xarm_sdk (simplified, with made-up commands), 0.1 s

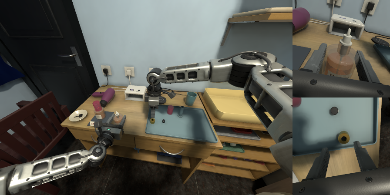R 484 -176 832, 0 0 -100, -92 38 0, 48. L 525 9 807, 89 -45 -6, -45 -89 0, 55. Base. Head -17 36. Camera 123 -26 1214, 77 -24 -59, -29 -96 0
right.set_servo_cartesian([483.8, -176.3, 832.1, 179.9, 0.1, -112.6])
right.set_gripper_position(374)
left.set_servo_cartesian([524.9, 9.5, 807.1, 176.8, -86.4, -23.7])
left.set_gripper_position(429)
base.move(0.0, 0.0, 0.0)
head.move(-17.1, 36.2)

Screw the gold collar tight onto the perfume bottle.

right.set_servo_cartesian([483.4, -177.3, 818.1, 180.0, 0.0, -112.9])
left.set_servo_cartesian([524.9, 9.4, 806.0, 176.7, -86.2, -23.6])
left.set_gripper_position(351)
